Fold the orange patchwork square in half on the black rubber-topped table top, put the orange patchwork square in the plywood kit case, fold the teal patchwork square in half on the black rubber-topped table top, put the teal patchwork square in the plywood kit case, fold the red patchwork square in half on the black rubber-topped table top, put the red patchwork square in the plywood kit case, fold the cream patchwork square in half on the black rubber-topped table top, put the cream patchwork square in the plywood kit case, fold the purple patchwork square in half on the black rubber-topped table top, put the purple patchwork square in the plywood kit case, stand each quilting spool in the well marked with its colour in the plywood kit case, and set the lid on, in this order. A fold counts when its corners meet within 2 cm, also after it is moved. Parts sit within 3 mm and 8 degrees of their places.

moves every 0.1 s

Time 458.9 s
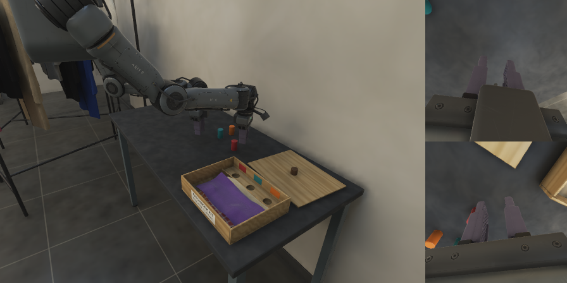C529 R534638505502600505467505406028e468567444 L485637522502600505467505406028e396583527

B499500581
B499501580
B500501578
B500500575
R501499500 B500500572
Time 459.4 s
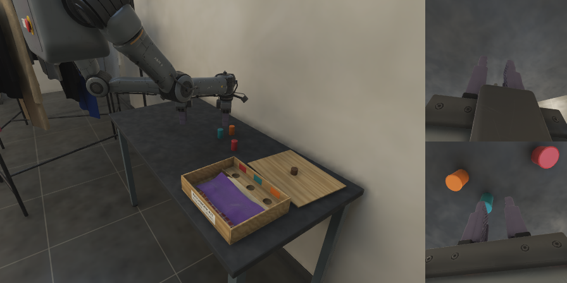C529 R515638547500600505497505400028e470567469 L463637549500600505497505400028e377583527

B499500567
B499500562
B500500557
B500500552
B500500545
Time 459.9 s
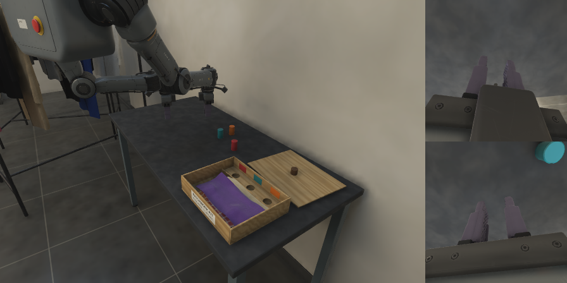C529 R492638575499600505520505402028e467567488 L441638564499600505520505402028e362583523

B500500538
B500500531
B500500523
B500501515
B500501508
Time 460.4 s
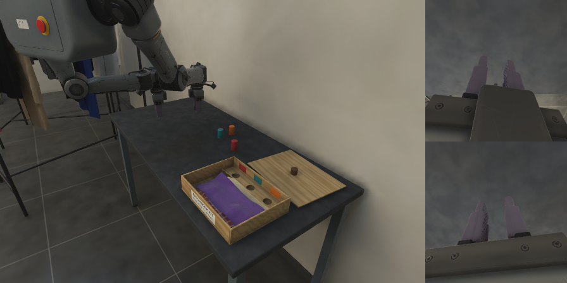C529 R480638585498600505531505405028e464567497 L430638569499600505531505405028e356583520

hold
hold
hold
hold
R500500500500501500503
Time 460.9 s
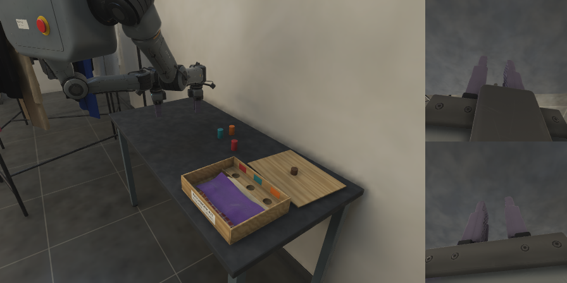C529 R479638586498600505531505405028e463567497 L429638570498600505531506405028e356583520

R503501497500508500500
R506501493500515500504
R508501492500518501500
R507501493500519501506
R507501493499519500500
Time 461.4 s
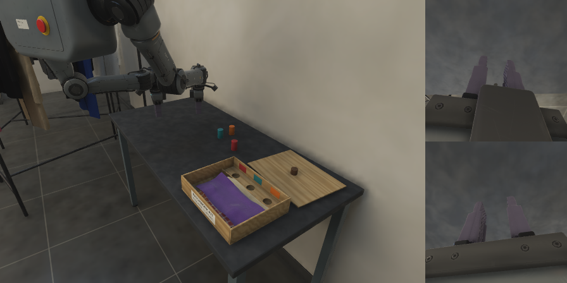C529 R482638583499600505505506400034e462570494 L429638570498600505531505405028e356583520

R507502492499519500500
R507502492500518500500
R508501492500518500500
R508501493500519500500
R507502493500519501504
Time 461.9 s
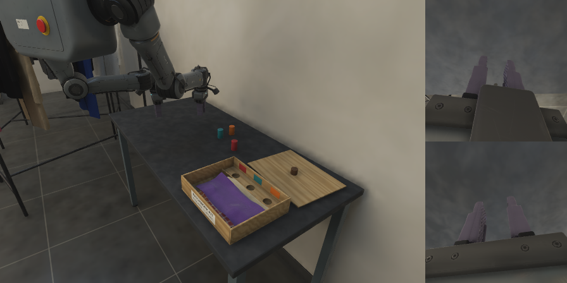C529 R486639579500600505469505405034e461573490 L429638570498600505531505405028e356583520

R507501493500518501500
R507501492499518500505
R507502492499518500500
R507501492500519500500
R508501492500519500500
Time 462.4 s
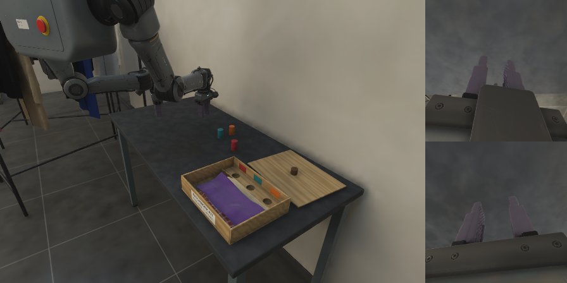C529 R490640574501600504438504422039e461575487 L429638570498600505531505405028e356583520

R508502492500518501500
R507502493500518501500
R507501493499518500504
R507501492499518500500
R507501492500519500505
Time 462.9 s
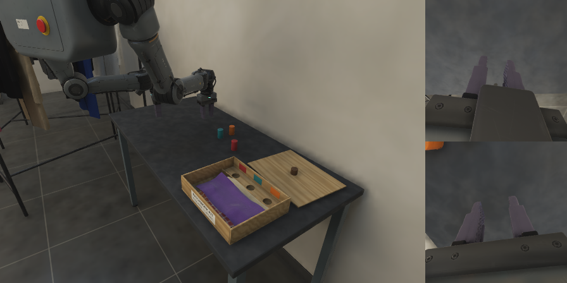C529 R494640570501600503415503448039e460576485 L429638570498600505531506405028e356583520

R507501492500519500500
R507502492500518500504
R508502493500518501500
R508501493499518501500
R507501493499519500500
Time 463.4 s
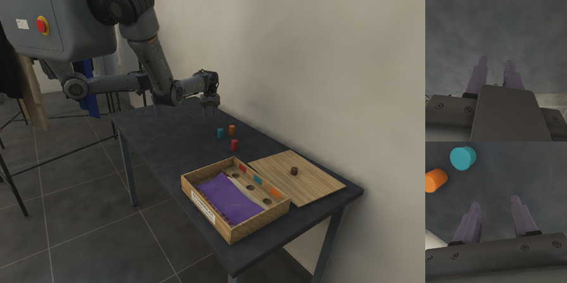C529 R498641566501600503402502481045e460577483 L429638570498600505531505405028e356583520

R507501492500519500503
R507501492500518500500
R507501492500518500500
R507502492500518501500
R506502492499518501500
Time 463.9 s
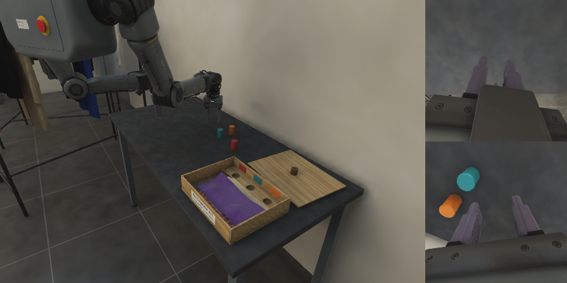C529 R503642562501600502402501517048e460578481 L429638570498600505531506405028e356583520

R506501493499519500500
R507501493500519500504
R508502492500518500500
R507502492500518501505
R507501492500518501500
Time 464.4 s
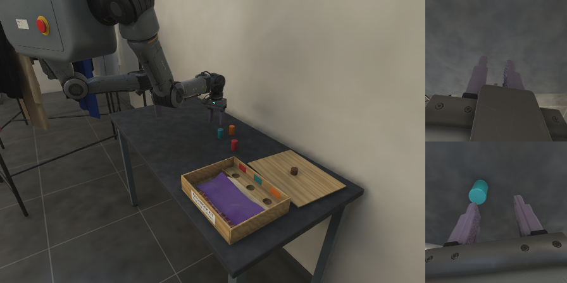C529 R506643557501600501414500551053e461578481 L429638570498600505531505405028e356583520

R507501493499518500500e501498504
R507501492499519500500
R507501493500519500503
R507502492500518501500
R506501493499517501500
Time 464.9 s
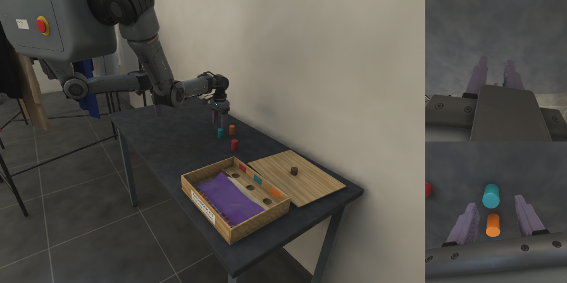C529 R510643553500600500437500578056e461577482 L429638570498600505531505405028e356583520

R504500496499511500500
hold
hold
hold
R500504500
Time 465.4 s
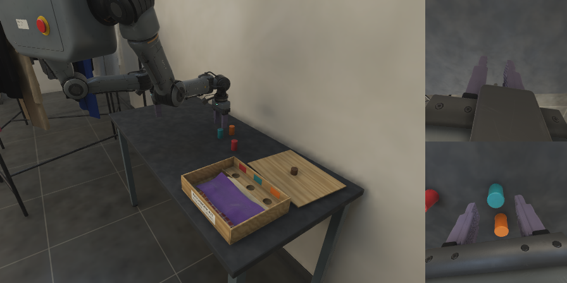C529 R511644552500600500445500584056e462577483 L429638570498600505531506405028e356583520

R500508500500500500497
R500510501
R500511500
R501513500501500500496
R500514499
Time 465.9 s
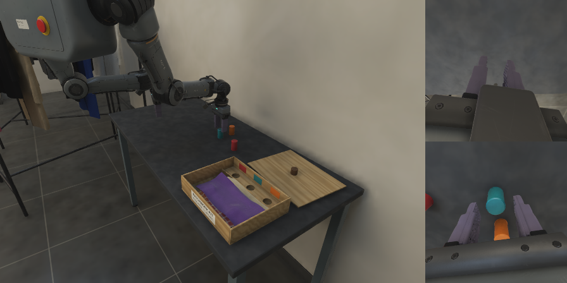C529 R512650552500600500445500584052e460577484 L429638570498600505531506405028e356583520

R499513500
R500512500
R500511500
R500509500
R500505500500500500497
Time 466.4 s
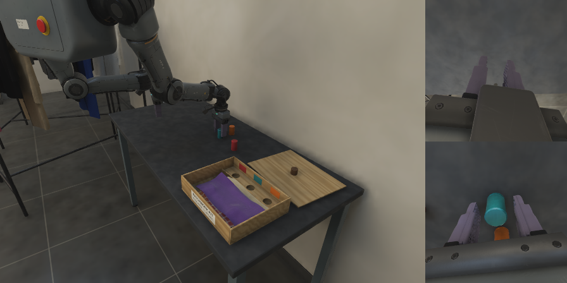C529 R511656552500600500445500584052e459576486 L429638570498600505531506405028e356583520

hold
hold
R499500500500500500495
hold
R500500500500500500495
